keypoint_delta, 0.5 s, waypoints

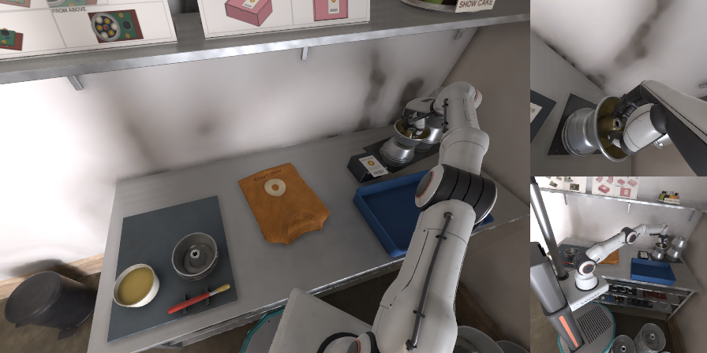R 635 589 754, 33 94 10, -8 -8 99, 22, tips 21 40 176, 34 88 178, 8 79 176, -14 61 79, -31 60 72. Base. Head 26 50. Camera 1646, 0 77 64, 100 0 0

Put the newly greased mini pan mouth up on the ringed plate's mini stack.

R500500503503497518506498489t503528491i496478492m500493497r500499500l501499500 B500500500
